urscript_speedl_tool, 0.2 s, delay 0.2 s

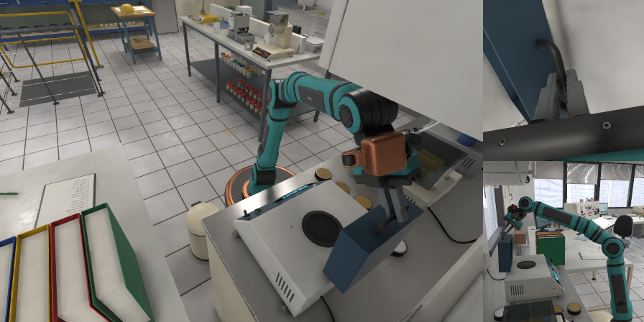R 331 386 280, 35 75 -57, 39 -67 -64, 10. Camera 1657, 2 67 74, 100 -4 0

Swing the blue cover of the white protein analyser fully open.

speedl(in_tool([0.000, -0.001, -0.002, 0.00, 0.00, 0.00]), a=5)
rq_move(255)
